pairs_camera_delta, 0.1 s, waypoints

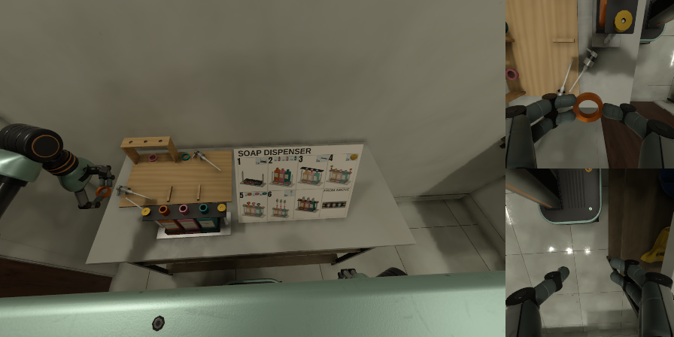R 300 391 614, 0 56 83, -5 -83 56, 59, tips 0 -39 145, 12 38 146, -12 38 146. L -453 75 599, 0 55 84, 2 84 -55, 32, tips 0 24 129, 12 -25 130, -12 -25 130. Base. Camera 1545, 1 -56 -83

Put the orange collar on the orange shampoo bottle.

R: position x=+6 y=+3 z=+1 rotation rx=+0.1 ry=-0.5 rz=+0.0 grip=+1 thumb thumb_x=+0 thumb_y=+0 thumb_z=+0 index index_x=+0 index_y=+1 index_z=+0 middle middle_x=+0 middle_y=+1 middle_z=+0 | L: position x=+7 y=-1 z=-4 rotation rx=+0.0 ry=-0.1 rz=+0.2 grip=-14 thumb thumb_x=+0 thumb_y=-4 thumb_z=-1 index index_x=+0 index_y=+3 index_z=-1 middle middle_x=+0 middle_y=+4 middle_z=-1 | base forward=-21 left=-74 turn_left=-0.1
